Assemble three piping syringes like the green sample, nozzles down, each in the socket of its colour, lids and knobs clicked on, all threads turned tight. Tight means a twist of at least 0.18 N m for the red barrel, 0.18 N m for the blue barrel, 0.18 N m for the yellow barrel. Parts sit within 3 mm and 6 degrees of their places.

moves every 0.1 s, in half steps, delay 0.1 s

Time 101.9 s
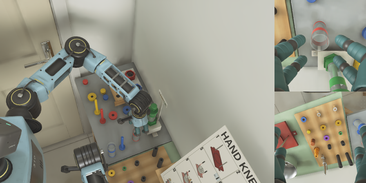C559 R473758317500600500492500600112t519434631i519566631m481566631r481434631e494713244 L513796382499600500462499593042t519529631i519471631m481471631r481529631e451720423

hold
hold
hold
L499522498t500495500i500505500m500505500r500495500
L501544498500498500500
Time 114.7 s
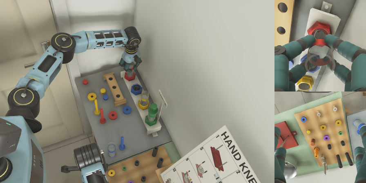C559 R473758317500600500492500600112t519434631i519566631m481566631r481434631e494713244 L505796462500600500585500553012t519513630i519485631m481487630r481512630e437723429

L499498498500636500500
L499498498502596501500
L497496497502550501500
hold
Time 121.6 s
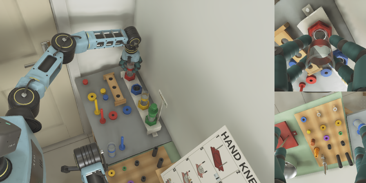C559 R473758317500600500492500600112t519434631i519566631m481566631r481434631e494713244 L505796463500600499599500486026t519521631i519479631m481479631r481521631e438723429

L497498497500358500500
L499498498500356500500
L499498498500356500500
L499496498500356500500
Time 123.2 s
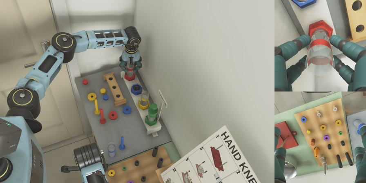C559 R473758317500600500492500600112t519434631i519566631m481566631r481434631e494713244 L505796463500600500400500495026t519521631i519479631m481479631r481521631e438722429

L497498497
hold
Lt500495500i500505500m500505500r500494500
hold
Lt500495500i500505500m500505500r500494500
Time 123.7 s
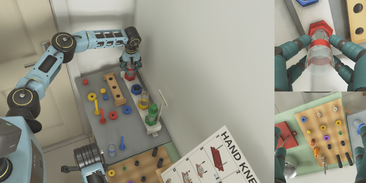C559 R473758317500600500492500600112t519434631i519566631m481566631r481434631e494713244 L505796463500600500400500491022t519519631i519481631m481481631r481519631e438722429

L499498498500502500500t500495500i500505500m500505500r500494500
L497498497500510500500t500497500i500501500m500505500r500497500
L497498497500550500500t500497499i500506498m500505498r500494498
L497498497500596500500t500493497i500513495m500512495r500487495
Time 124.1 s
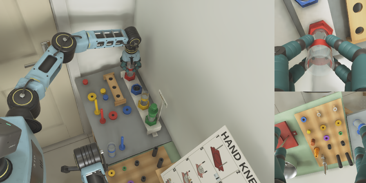C559 R473758317500600500492500600112t519434631i519566631m481566631r481434631e494713244 L505796463500600500400500496016t519515632i519483632m481484632r481516632e438722429

L499498498500630500500t500488494i500520491m500519491r500480490
L499498498500642500500i500520491
L499498498501644498500
L497498497501644498500
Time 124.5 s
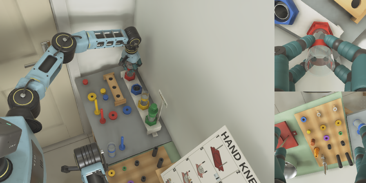C559 R473758317500600500492500600112t519434631i519566631m481566631r481434631e494713244 L505797463500600499424500565011t519512630i519485631m481487630r481513630e438723429

L497498497502644501500r500483492e505496497
L497496497502646501500
L499496498502646501500
L499498498502646501500
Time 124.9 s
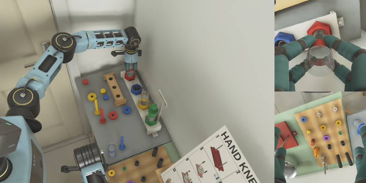C559 R473758317500600500492500600112t519434631i519566631m481566631r481434631e494713244 L505797463500600500502500600011t519512630i519485631m481487630r481513630e438722429

L499498498502644501500
L497498497500644500500
L497498497500644500500
L496498499500646500500
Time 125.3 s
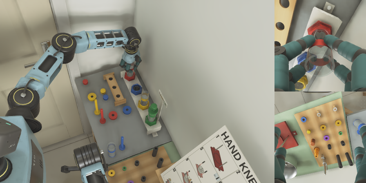C559 R473758317500600500492500600112t519434631i519566631m481566631r481434631e494713244 L505797462500600499578501562011t519512630i519485631m481487630r481513630e438723429

L498498499502646499500
L499498498502638499500
L497498497502596499500
L497498497500550500500
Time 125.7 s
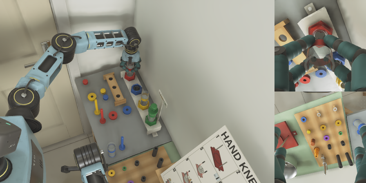C559 R473758317500600500492500600112t519434631i519566631m481566631r481434631e494713244 L505797462500600500598500482011t519512630i519485631m481487630r481513630e438723429

hold
hold
hold
L499496498t499493498i500515494m500512495r500487495
L499496498502498499500t500498499i500505498m500504498r500495498
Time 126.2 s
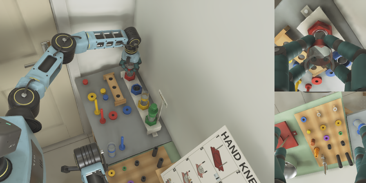C559 R473758317500600500492500600112t519434631i519566631m481566631r481434631e494713244 L505797462500600499595500469011t519512630i519485631m481487630r481513630e438723429

L499496498502496499500t500501500i500499500m500499500r500501500
L498496499500488500500t500503500i500497500m500497500r500503500
L498498499500448500500t500504500i500496500m500496500r500504500
L499498498500404500500e505498497
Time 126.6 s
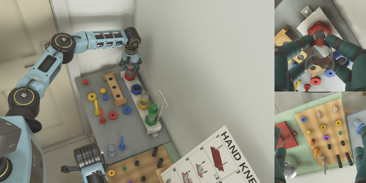C559 R473758317500600500492500600112t519434631i519566631m481566631r481434631e494713244 L505797463500600500596500472016t520515630i519483631m481484630r481515631e437723429

L497498497500372500500
L497496497498360499500
L497496497498356499500
L499498498500356500500i500501500
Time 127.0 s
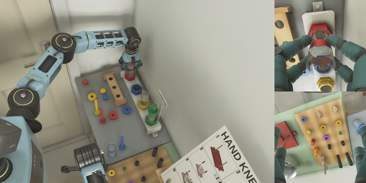C559 R473758317500600500492500600112t519434631i519566631m481566631r481434631e494713244 L505797463500600500593500537022t520518630i519480631m481482630r481518631e438723429

L499498498500356500500t500499500
L499498498500354500500e509494497
L497498497500354500500t500501500i500499500r500501500
L497498497500354500500t499502500i500499500m500499500r500502500
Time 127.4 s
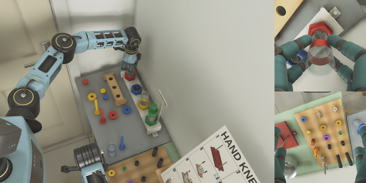C559 R473758317500600500492500600112t519434631i519566631m481566631r481434631e494713244 L505797463500600500530500595021t520517630i519481631m481481630r481518631e438723429

L497498497501356498500t499503501m500498501
L499498498501356498500
L499498498499356498500r500501500
L499498498498354499500
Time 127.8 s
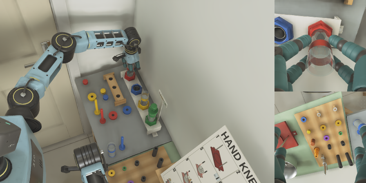C559 R473758317500600500492500600112t519434631i519566631m481566631r481434631e494712244 L505797463500600500446500584024t519520631i519480631m481480631r481520631e438722429

L497496497498354499500
L497496497500364500500
L496496499500404500500
hold
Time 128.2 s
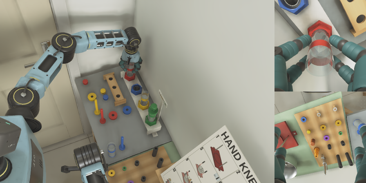C559 R473758317500600500492500600112t519434631i519566631m481566631r481434631e494712244 L505797462500600500401500513025t519520631i519480631m481479631r481521631e438723429

L499498498
L499498498501496498500
hold
hold
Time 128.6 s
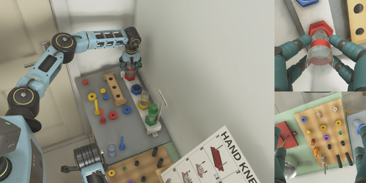C559 R473758317500600500492500600112t519434631i519566631m481566631r481434631e494712244 L505797463500600500400500491025t519520631i519480631m481479631r481521631e438723429

L497498497500502500500t500495500i500505500m500506500r500495500
hold
Lt500495500m500506500r500495500
L499498498500510500500i500505500m500503500r500495500
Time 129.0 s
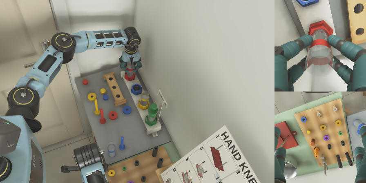C559 R473758317500600500492500600112t519434631i519566631m481566631r481434631e494712244 L505797463500600500400500491019t519517631i519482631m481483631r481518631e438723429

L499498498500552500500t500497499i500504499m500505498r500496499
L499498498500598500500t500493497i500511496m500512495r500489496
L497498497502628501500t500488495i500518492m500519491r500483492
L497498497502640501500t500488494i500519491m500519491r500482491
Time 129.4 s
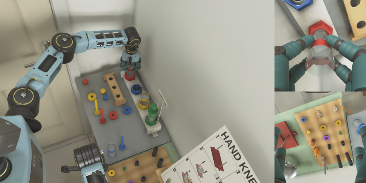C559 R473758317500600500492500600112t519434631i519566631m481566631r481434631e494712244 L505797463500600500402500518014t519515631i519484631m481485631r481515631e438723429

L497498497502644501500t499489495i500517492m500518492r500483492
L497496497500646500500t499490496m500517493e504496499
L499496498500646500500
L498496499502644501500
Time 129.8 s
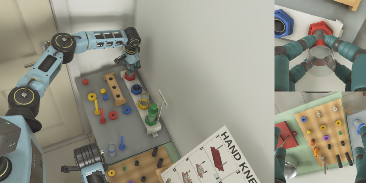C559 R473758317500600500492500600112t519434631i519566631m481566631r481434631e494713244 L505797462500600500449500586011t519513630i519486630m481487630r481514630e438723429

L499498498502644501500
L497498497502646501500
L497498497502646501500
L497498497502646501500
